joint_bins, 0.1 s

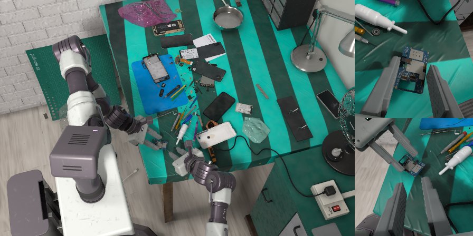R joints 51 0 -67 88 -62 -6 -135, 350 256 92, -29 77 -57, 94 35 0, 24. L joints 35 95 -109 134 25 -17 -128, 309 336 36, 63 -32 -71, -46 -89 -1, 41. Torso joints 679. Camera 146 -448 1557, 15 49 -86, 96 -28 1

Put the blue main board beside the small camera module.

128 128 128 128 128 128 128 59 128 128 128 128 128 128 128 92 128
